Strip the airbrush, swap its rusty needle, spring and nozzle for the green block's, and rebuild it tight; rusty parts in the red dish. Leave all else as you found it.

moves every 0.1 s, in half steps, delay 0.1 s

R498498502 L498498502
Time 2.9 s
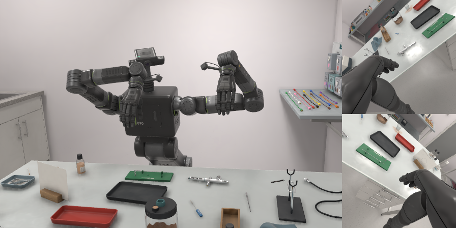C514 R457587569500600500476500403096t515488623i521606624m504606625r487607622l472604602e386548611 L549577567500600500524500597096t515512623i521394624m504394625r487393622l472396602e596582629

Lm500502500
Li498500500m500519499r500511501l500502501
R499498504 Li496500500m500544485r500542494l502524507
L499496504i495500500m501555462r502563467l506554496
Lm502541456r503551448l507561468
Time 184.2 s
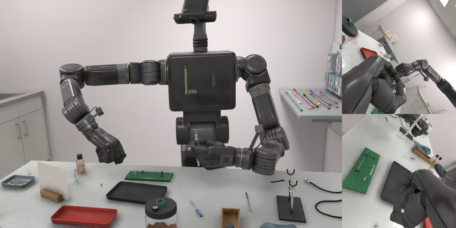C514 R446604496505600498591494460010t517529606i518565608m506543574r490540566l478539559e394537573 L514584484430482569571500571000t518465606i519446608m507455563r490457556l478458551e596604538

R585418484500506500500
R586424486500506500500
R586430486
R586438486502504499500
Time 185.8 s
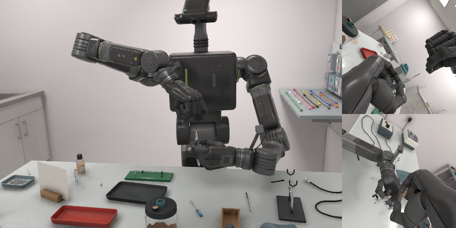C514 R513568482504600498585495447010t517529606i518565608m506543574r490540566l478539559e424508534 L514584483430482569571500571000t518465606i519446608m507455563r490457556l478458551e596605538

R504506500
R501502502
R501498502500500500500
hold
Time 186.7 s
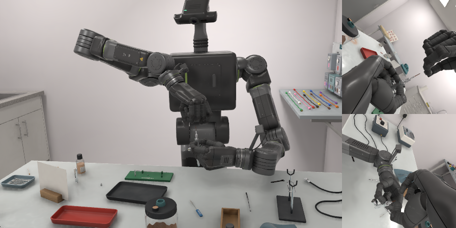C514 R516569482504600497579495439009t518530606i518564608m506543574r490540566l479539559e427504533 L514584483430482569571500571000t518465606i519446608m507455563r490457556l478458551e596605538

R500506504500566500500t500501500i500499500m500500501r500500501l500500501e520490491
R499508503499576498500t500501500i500498500r500500499l500499500e518522472
R498512501499586498500m500500498r500500498l500500499e538518461
R500518500499590498500i500500501m500500501r500500501l500500501e565498460
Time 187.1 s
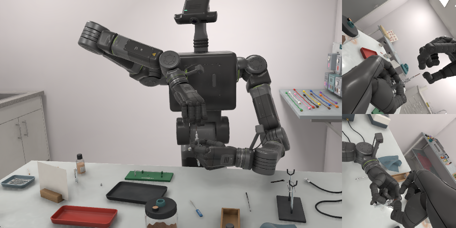C514 R515571482503600496543495410006t518532606i518563608m506543574r490540566l479539559e431501532 L514584484430482569571500571000t518465606i519446608m507455563r490457556l478458551e596605538

R502524504500590500500i500501500r500500501l500500501e585486460
R502528505501582502500e587492464
R502526505501572502500e580498469
R500522504500556500500
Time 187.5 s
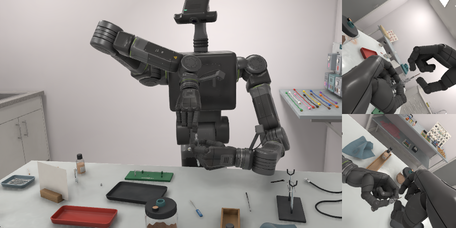C514 R515577482500600494478495403006t518532606i518563608m506543574r490540566l478539560e450501523 L514584484430482569571500571000t518465606i519446608m507455563r490457556l478458551e596605538

R499514503500538500500
R499508503500520500500
hold
hold
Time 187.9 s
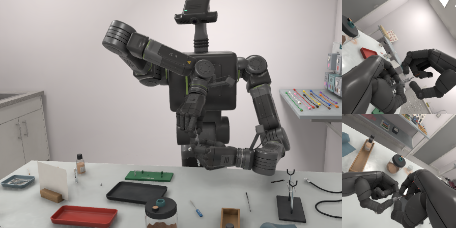C514 R515580482499600495455495411006t518532606i518563608m506543574r490540566l478539560e455501521 L514584483430482569571500571000t518465606i519446608m507455563r490457556l478458551e596605538

R499498503
hold
R499498503
R499498503
hold
R499498503
hold
R499498503
Ri500499500
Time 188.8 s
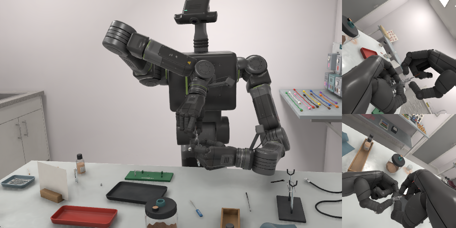C514 R514580482499600495455495411006t518532606i518563608m506543574r490540566l478539560e455501521 L514584484430482569571500571000t518465606i519446608m507455563r490457556l478458551e596605538

R501498502501500502500t500504500i500495500
R501498502501498502500
R501498502501496502500i501495500
R501498502501492502500i501495500
R501498502500482500500t500497500i501495500
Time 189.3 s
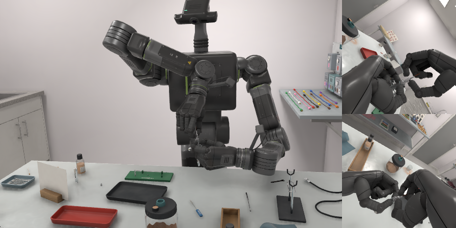C514 R515580482498600495456495410001t518535606i518559608m506543574r490540566l478539560e455501520 L514584484430482569571500571000t518465606i519445608m507455563r490457556l478458551e596605538

R501498502500470500500i500495500
R499498503500454500500t500499500i500499499e454502514
R499498503500440500500t501505498i501496497m500500498r500500499l501500499
R501498502499430498500t501510496i502492495m500500497r500500497l501500497e429512523
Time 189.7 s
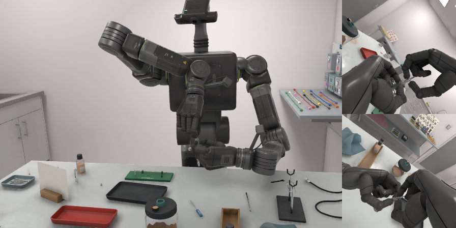C514 R515580482498600495476495403001t517533606i519554608m506543574r490540566l478539560e450502522 L514584484430482569571500571000t518465606i519446608m507455563r490457556l478458551e596605538

R501498502499428498500t501511495i502490494m500500497
R501498502499428498500m500500497r500500497l501500497
R501498502499428498500t501510495i502489493m500500497r500500497l501500497e444514527
R503498501500428500500m500500497
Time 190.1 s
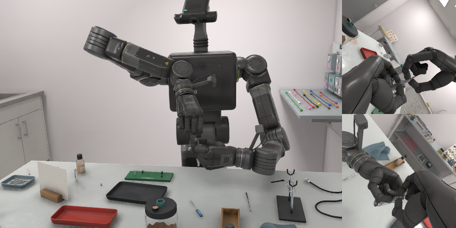C514 R515580482502600495526495403000t518537605i519554608m506543571r490540563l479539557e436505527 L514584484430482569571500571000t518465606i519446608m507455563r490457556l478458551e596605538

R503498503500428500500m500500497r500500497l500500498
R503498503500432500500m500500497r500500497l500500498
R503498501499436498500
R503498501499436498500m500500497r500501498l500501498e474562492
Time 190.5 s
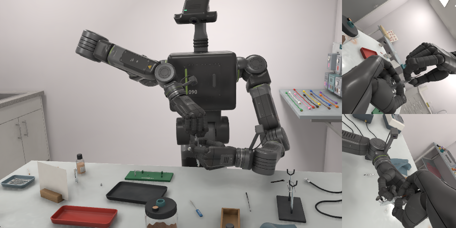C514 R515580482504600496569495428000t518537605i519554608m506543567r491540559l479539554e428507531 L514584484430482569571500571000t518465606i519446608m507455563r490457556l478458551e596605538

R503498503498436501500e473594484
R502500504498432501500
R502498504500428500500m500501498r499501499l500501499
R502498505500426500500
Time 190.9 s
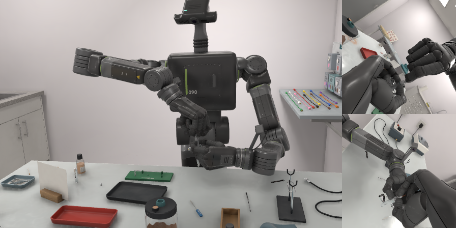C514 R516580482505600498594494466000t518537605i519554608m507543564r491541557l479540552e424523528 L514584484430482569570500571000t518465606i519446608m507455563r490457556l478458551e596605538

R504498505499426498500
R504498505499428498500m500501500r500501499l500501499
R502498505500428500500e551524466
R502498505498426501500
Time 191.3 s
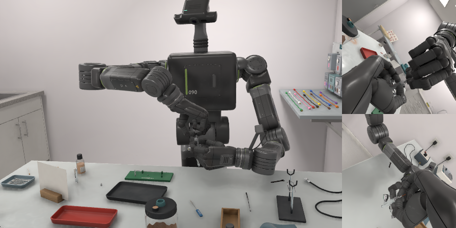C514 R516580482507600502598493517000t517537605i519554608m506544563r490542557l478541551e430533522 L514584484430482569571500571000t518465606i519446608m507455563r490457556l478458551e596605538

R502498504498426501500
R502500504498428501500e572504466
R501498506500428500500
R501498506498428501500e574490474
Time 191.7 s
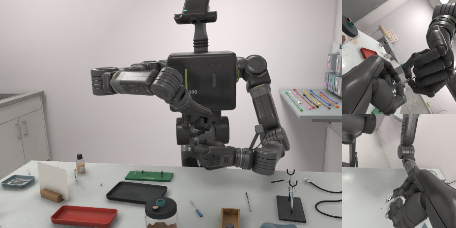C514 R516580482506600504576493564000t517537605i519554608m507545563r490542556l478542551e443536515 L514584484430482569571500571000t518465606i519446608m507455563r490457556l478458551e596605538

R500500504498428501500
R498498505498428501500e574492480
R498498505501428502500
R498498505501432502500e565488493
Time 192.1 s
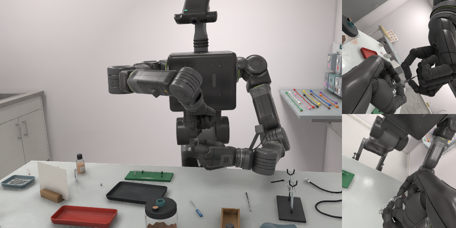C514 R516580483504600506534493594000t517537605i519554608m507545563r490542556l478542551e458535510 L514584484430482569571500571000t518465606i519446608m507455563r490457556l478458551e596605538

R498498505500442500500e551474497
R497498503498456501500e539462500 Lt501480488
hold
R497498503500494500500
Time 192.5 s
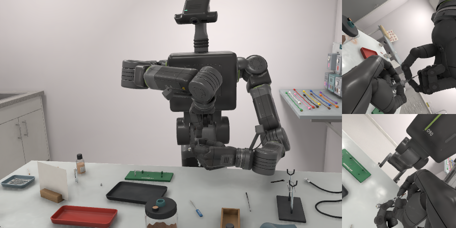C514 R516580483500600507493494600000t517537605i519554608m507545563r490542556l478542551e469530509 L514584484430482569571500571000t518465606i519445608m507455563r490457556l478458551e596605538

R496500502
hold
Rt501508496r500501500
Rt501504498i501495497
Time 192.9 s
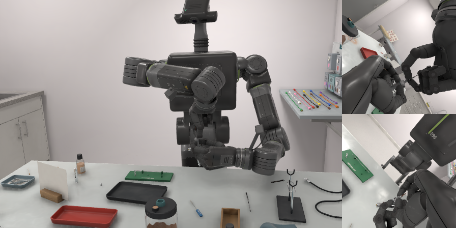C514 R516580483500600507490493599000t517537605i519554608m507545563r490542556l478542551e470529509 L514584484430482569571500571000t518465606i519445608m507455563r490457556l478458551e596605538

R497498503498504501500t500499500i500501500r500499500
R497498503500516500500r500499500
R497500503500530500500t500498500i499502500
R498500501500552500500t501498500i500502500e459500505
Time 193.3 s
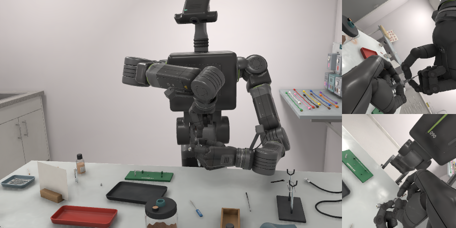C514 R516580483500600507494494600000t517535605i519555608m506545563r490542556l478542550e469529509 L514584484430482569571500571000t518465606i519445608m507455563r490457556l478458551e596605538

R500500500500572500500t500496502i499504500
R498498501500594500500t500494501i499507500m500499505r500500503l501498502e411492518
R498496501499612498500t500497501m500500506r500499503l500498505
R497496499497620499500t501500500m500500506r500499507l500499504e380484540
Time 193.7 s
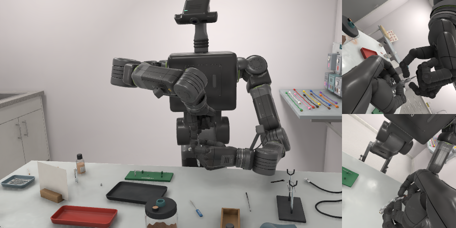C514 R516580483502600506541494591006t517531607i518559608m506545564r490542557l478541551e457529511 L514584483430482569570500571000t518465606i519445608m507455563r490457556l478458551e596605538

R498496501500622500500i500501500m500500506l500499506
R498496501500622500500e401462557
R500496500499618498500m500499504r500500502l501499504
R500496500499606498500r500500502e452426554
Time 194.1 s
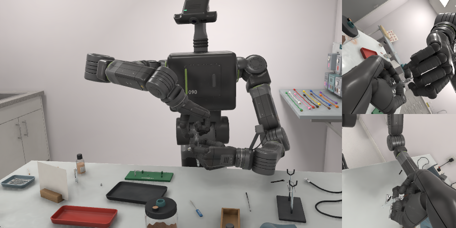C514 R516580482504600502596495529008t518531607i518563608m507544572r490541563l478539558e434524521 L514584484430482569571500571000t518465606i519445608m507455563r490457556l478458551e596605538

R501496502499594498500
R503498501497582499500r500500502e526380539
R503498503497566499500
R502496504500546500500
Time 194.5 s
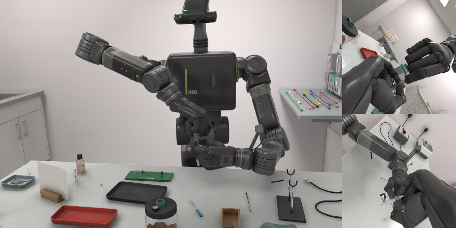C514 R515580482505600498592495461007t518531607i518563608m507543574r490541565l479539560e430505530 L514584484430482569571500571000t518465606i519445608m507455563r490457556l478458551e596605538

R501496502500532500500
R500496500500524500500e558442518
R499498503500522500500e550456515
R499498503500524500500e535472511
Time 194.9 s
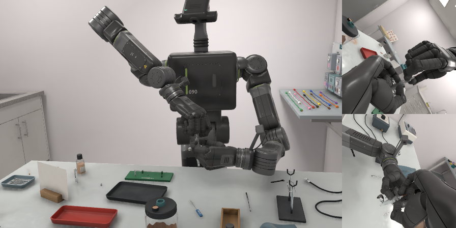C514 R515580482505600497579494438007t518531607i518563608m507543574r490540566l479539560e443487535 L514584484430482569571500571000t518465606i519445608m507455563r490457556l478458551e595605538

R500498504500524500500e522482505
R501498502500524500500e512492501
R501498502500524500500
R501498502500524500500
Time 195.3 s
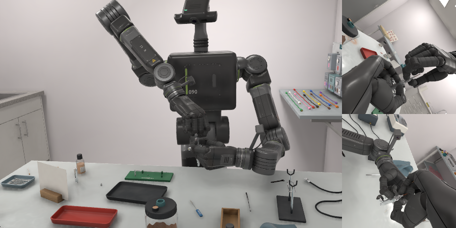C514 R515580482504600496568494427007t518531607i518563608m507543574r490540566l479539560e448483537 L514584484430482569571500571000t518465606i519445608m507455563r490457556l478458551e595605538

R499498503500534500500
R499498503500562500500e506514484
R499498503500590500500
R502496504500606500500e585486480
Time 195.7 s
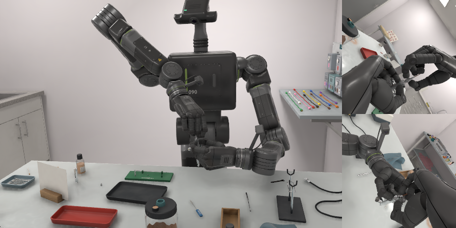C514 R515580482503600496544495410007t518531607i518563608m507543574r490540566l479539560e445487535 L514584483430482569571500571000t518465606i519445608m507455563r490457556l478458551e595605538

R503498503501612502500e585506464
R504498505499596503500e558534454
R501500506501576502500e534548454
R495500504501544502500
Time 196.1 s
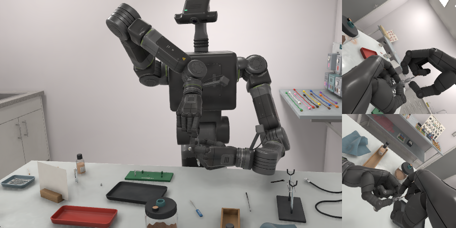C514 R515580482499600494473494404007t518531607i518563608m507543574r490540566l479539560e459489528 L514584484430482569571500571000t518465606i519445608m507455563r490457556l478458551e595605538

R495500504500518500500
R498498505500504500500
hold
hold
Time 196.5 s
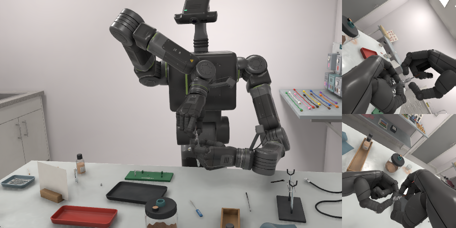C514 R514580482498600495454494411007t518531607i518563608m507543574r490540566l479539560e462492525 L514584484430482569571500571000t518465606i519445608m507455563r490457556l478458551e596605538

R501498502
R501498502501498502500t500504500i501495500e498508495
R503498501499496507500t500505500e503510492
R503498501498494510500i501495500e505512491
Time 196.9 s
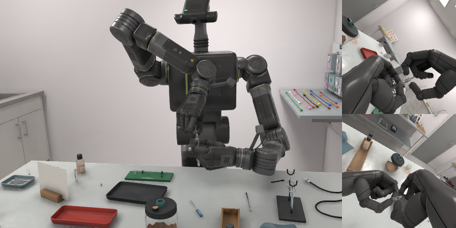C514 R515580483497600495455494411006t518532607i518562608m507543574r490540566l479539560e462493524 L514584484430482569571500571000t518465606i519445608m507455563r490457556l478458551e596605538

R502498504496492506500i500495500e497514493
R502498504499486503500t499500500i500495500e479516492
R499498503500476500500t500496500i500495500e462524493
R498498501502462499500t500499499i500498499e444526497
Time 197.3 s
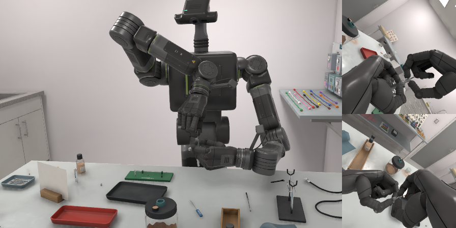C514 R515580483493600493461491409000t518536607i519556609m507543574r490540566l479539560e461495523 L514584484430482569571500571000t518465606i519445608m507455563r490457556l478458551e596605538

R498500501503444501500t501503498i501496497m500500498r500500498l500501498
R499498503503432501500t501508496i502494495m500500497r500500497l501500497
R501498502503428501500m500500497l501500497
R501498502504430500500t500507497i501493496m500500497r500500497l501500497e430516525
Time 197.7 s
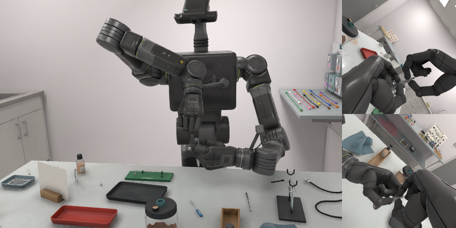C514 R515580482494600493496493400000t518536605i519554607m507543572r490541565l479539558e448500524 L514584484430482569571500571000t517465606i519445608m507455563r490457556l478458551e596605538

R501498502504430500500m500500497r500500497
R503498503502428499500t501506498m500500497l500500498e447512524
R503498503504426500500m500500497r500500497l500500498
R502498504504430500500m500500497l500500498
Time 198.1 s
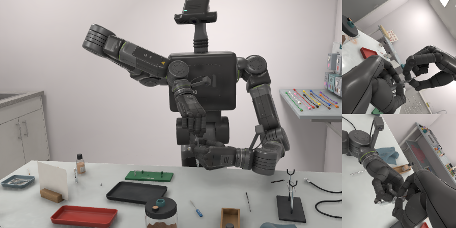C514 R515580482497600494546495411000t517537605i519554608m507544569r491540561l479539555e435503529 L514584484430482569570500571000t517465606i519445608m507455563r490457556l478458551e596605538

R501500502503434501500
R503498501502438499500i502492495m500500497r499501497l500501498e472544497
R503498501503436501500e470574487
R502498504503434501500
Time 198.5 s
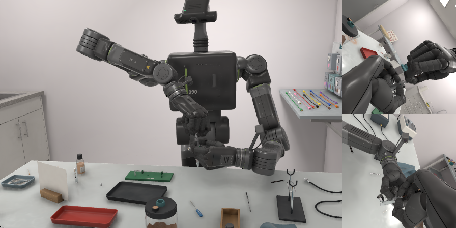C514 R516580482500600495581498442000t518537605i519554608m507544565r490540558l479540553e429507530 L514584484430482569570500571000t517465606i519445608m507455563r490457556l478458551e595605538

R502500504503430501500m500501499r500501499l500501499
R502498504503428501500
R504500505503426501500
R504500505504426500500m500501499r500502499l500501500e539540465
